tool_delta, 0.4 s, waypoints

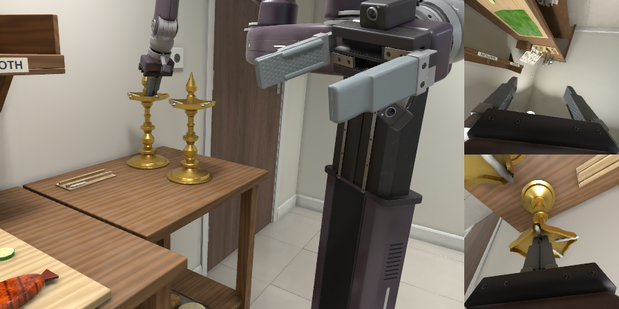R -255 154 1211, -26 90 34, -80 0 -60, 6. L 60 27 317, -86 31 -41, 47 13 -88, 94. Base. Camera 403, 1 28 96, 100 -5 0

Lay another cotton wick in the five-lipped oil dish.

R501500503498499500515 L500499499 B500500500
